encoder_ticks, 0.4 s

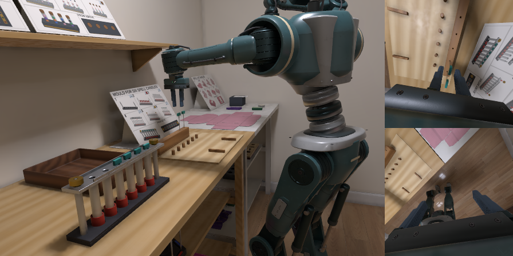R joints 143 48 -112 110 -52 97 -123, 361 -208 423, 0 0 -100, 0 -100 0, 110. L joints 84 31 -82 69 83 -93 -22, 573 203 189, -1 1 -100, 87 50 -1, 27. Torso joints 455. Base. Camera -526 937 377, 78 -58 -23, -60 -80 -5
3677,2599,773,3302,1456,3153,653,110,3004,2396,1117,2831,2998,985,1793,27,455,0,0,2048

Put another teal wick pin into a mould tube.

3676,2599,773,3302,1457,3153,652,110,2987,2354,1112,2775,2981,1010,1779,27,455,0,0,2048
